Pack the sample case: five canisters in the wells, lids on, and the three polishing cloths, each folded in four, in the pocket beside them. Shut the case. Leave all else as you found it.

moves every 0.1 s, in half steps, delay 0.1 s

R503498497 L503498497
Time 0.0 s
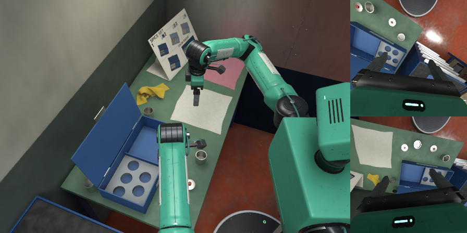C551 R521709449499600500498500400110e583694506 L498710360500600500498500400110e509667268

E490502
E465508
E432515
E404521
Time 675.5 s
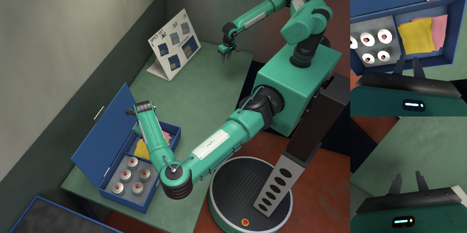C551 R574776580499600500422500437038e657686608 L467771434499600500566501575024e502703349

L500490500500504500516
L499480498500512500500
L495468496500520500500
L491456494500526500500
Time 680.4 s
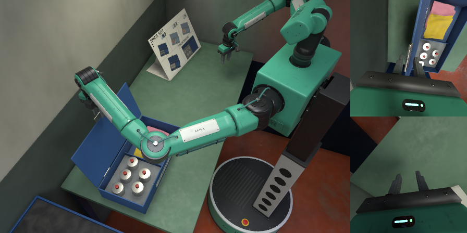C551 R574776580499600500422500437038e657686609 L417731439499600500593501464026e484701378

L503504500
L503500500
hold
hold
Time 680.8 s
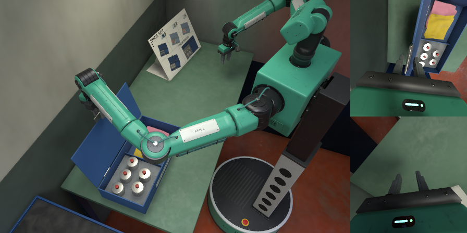C551 R574776580499600500422500437038e657686609 L417732439499600500593501464026e484701378

L514494495500500500494
L526492491500500500493
L534490488
L537490486
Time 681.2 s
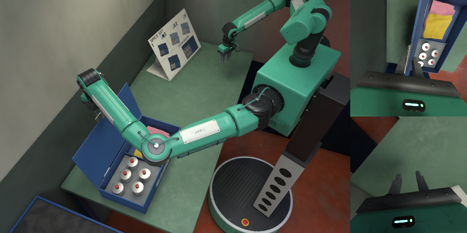C551 R574776580499600500422500437038e657686609 L420732438499600500593501464019e485701376

L540492484
L543494484500500500497
L547494484
L549496482
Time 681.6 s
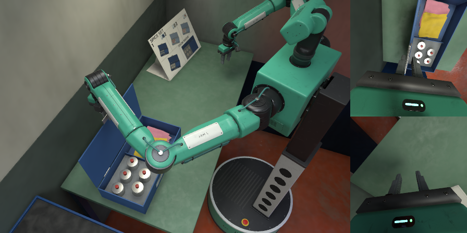C551 R574776580499600500422500437038e657686608 L427730435499600500593501464016e488701369

L551498481501500502500
L552500480501500502503
L552502480
L552506480501500502500
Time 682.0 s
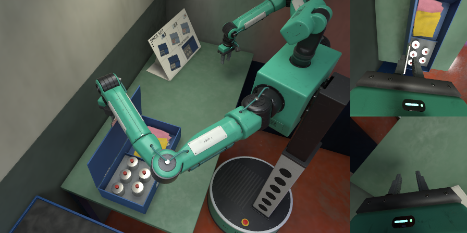C551 R574776580499600500422500437038e657686608 L439731430498600501593502464019e494701360

L553510482
L553512482501500502504
L551514481502500503500
L551516481502500503500
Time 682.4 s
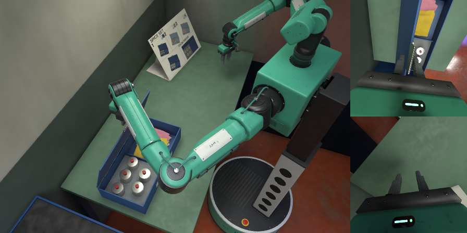C551 R574776580499600500422500437038e657686609 L450733426496600501593505464023e501699351

L549518482502500503500
L544520483502500503503
L543522484502500503500
L541524485502500503500
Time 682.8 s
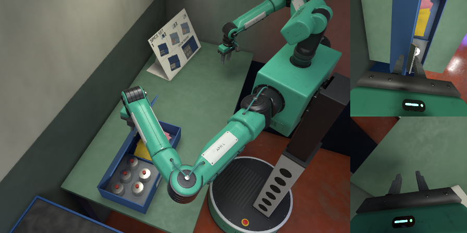C551 R574776580499600500422500437038e657686608 L459738422493600503593508464026e509696342

L537524486501500504500
L534524486
L529522489502500503500
L527522490502500503503e520500483
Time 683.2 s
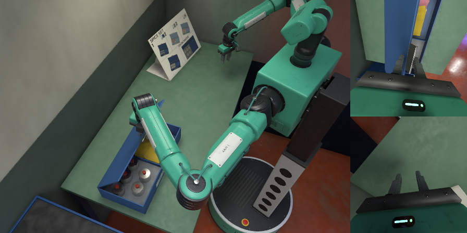C551 R574776580499600500422500437038e657686608 L467744420490599504593511464027e515694336

L523520491502500503500
L518514494
L512508496
hold
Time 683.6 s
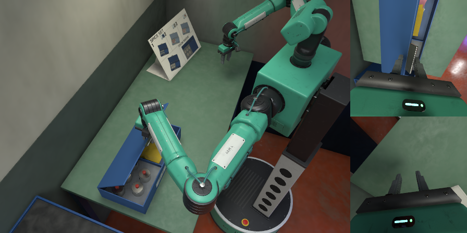C551 R574776580499600500422500437038e657686608 L471748418488599505592513464030e520693333

hold
L506502498500500503500
L512510496501500504503
L515514494
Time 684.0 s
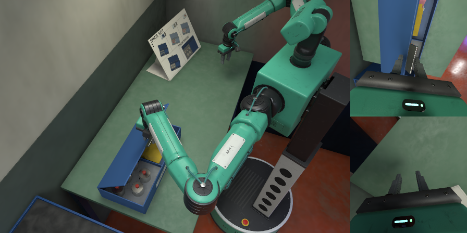C551 R574776580499600500422500437038e657686609 L472749418487599505592514464032e521693332

L515514494501500502500
L515518494502500503500
L517520493
L517522493501498504500
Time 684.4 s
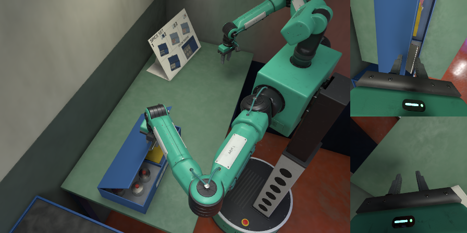C551 R574776580499600500422500437038e657686609 L475753416485599506592516464033e524691330

L518526494502500506504
L517526496502500506500
L515526494503500505500
L515528494503500505500
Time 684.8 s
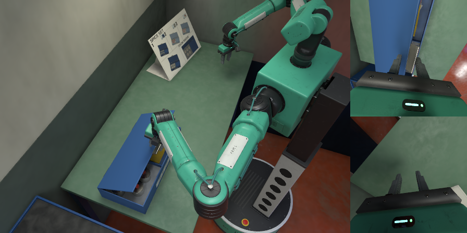C551 R574776580499600500422500437038e657686608 L478758415482598507592519465038e527690329

L515530494502500506504
L514532495502500506500
L512532496502500506500
L512532496502500506500
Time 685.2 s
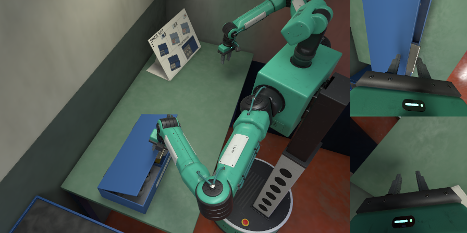C551 R574776580499600500422500437038e657686608 L482766414478597509591524465043e530688328

L510534497502500506506
L506534498503500508500
L506532498505500507503
L504530499505500507500
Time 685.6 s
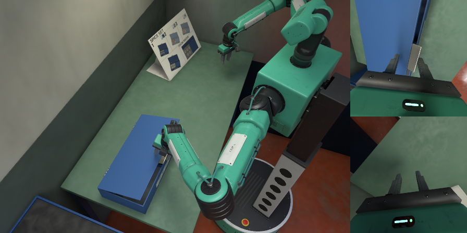C551 R574776580499600500422500437038e657686608 L483774413473596510589529465054e530687328

L504530499502500506503e492512503
L503528500502500506500
L502528499503500508503
L500526500503500508500
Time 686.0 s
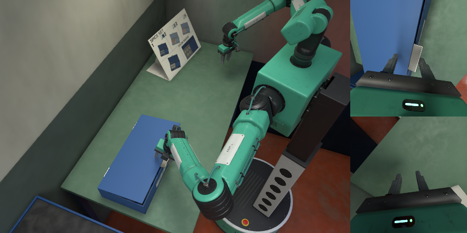C551 R574776580499600500422500437038e657686609 L484782413469594512588533466061e529688328

L498524501502498506503
L498522501502500506500
L498518501502500506500
L497516502
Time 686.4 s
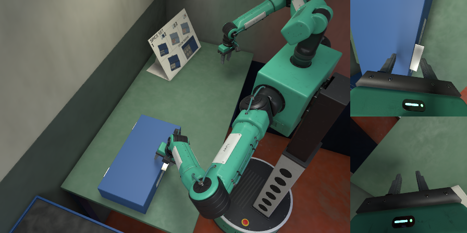C551 R574776580499600500422500437038e657686609 L484787413465593513586537466065e526689329

L496518501502500503500
L497508500502500503503
L502502499
hold
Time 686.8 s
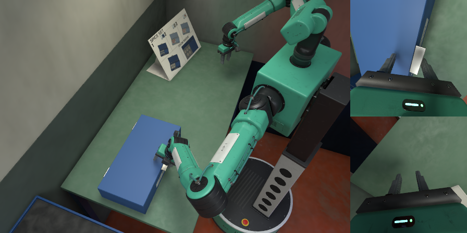C551 R574776580500600500422500437038e657686609 L483790413463592514586540467068e525690330

hold
L504496499500500500522
hold
L506496498499500498500
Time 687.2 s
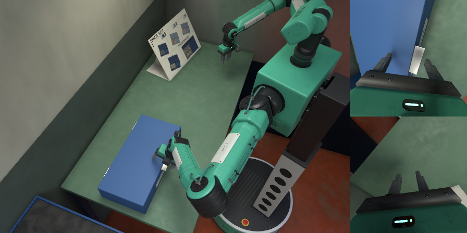C551 R574776580499600500422500437038e657686609 L483790413463592514586540467090e525690330

L508496497
L509490496497500495500
L509484496495500489500
L509476496493500483500
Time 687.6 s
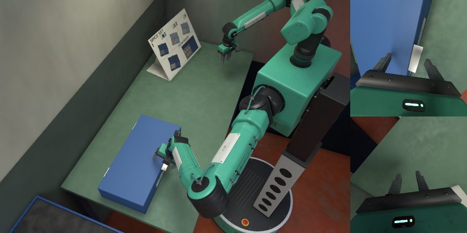C551 R574776580499600500422500437038e657686608 L485789413466593513587536466090e525689330

L508468497491500477500
L508458494491500474500
L510448493491500474500
L514440485492500479500
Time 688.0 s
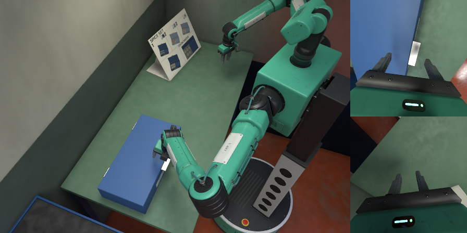C551 R574776580499600500422500437038e657686608 L486783412481598508591521465090e526688329

L520436476493500483500
L525436465495500489500e541490481
L530434459497500492500
L532434455498500494500
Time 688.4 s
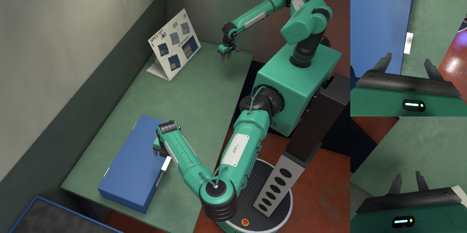C551 R574776580499600500422500437038e657686608 L490768406494600502593506464090e532686326

L530434456498500494500
L525444463497500495500
L522452469497500495500
L517466478e529498492
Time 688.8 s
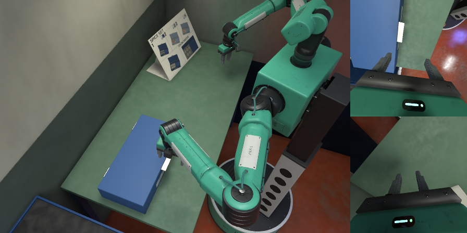C551 R574776580499600500422500437038e657686608 L496755397498600501593502464090e546681321

L511478485
L506490491499500498500
L503496498
hold
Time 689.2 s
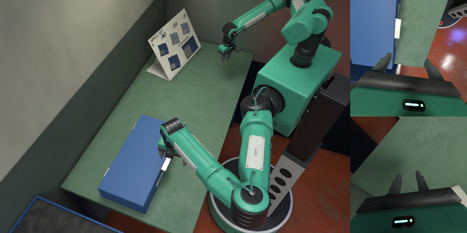C551 R574776580499600500422500437038e657686608 L498751394500600500593500464090e552681320

hold
hold
hold
hold
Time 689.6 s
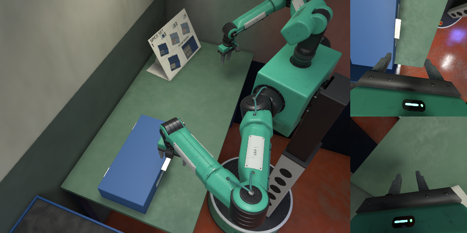C551 R574776580499600500422500437038e657686609 L498751394500600500593500464090e551681320

hold
hold
hold
hold
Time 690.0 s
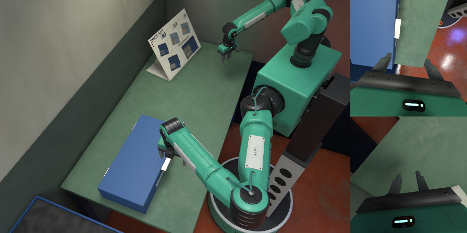C551 R574776580499600500422500437038e657686608 L498751394500600500593500464090e551681320

done
